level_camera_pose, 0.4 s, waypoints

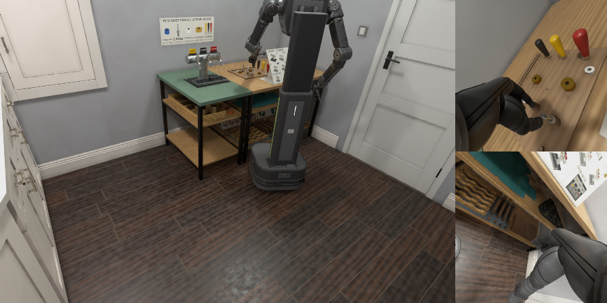R 789 794 2114, 19 98 -5, -23 10 97, 81, tips 13 -10 103, 18 89 104, 3 90 105, -11 90 102, -24 88 86. L 269 651 2470, 0 100 0, 18 0 -98, 11, tips 13 -23 104, 13 -55 105, 5 -37 63, -8 -34 55, -18 -33 50. Base. Camera 1515, 3 55 84, 100 -5 0
R697699779519598495477510597081t500500500i500500500m500500500r500500500l500500500 L567663868500600500518500402011t500500500i500500500m500500500r500500500l500500500 B500500500

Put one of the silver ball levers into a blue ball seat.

L567673867500600500518500402011i500501500m500500499l501500500
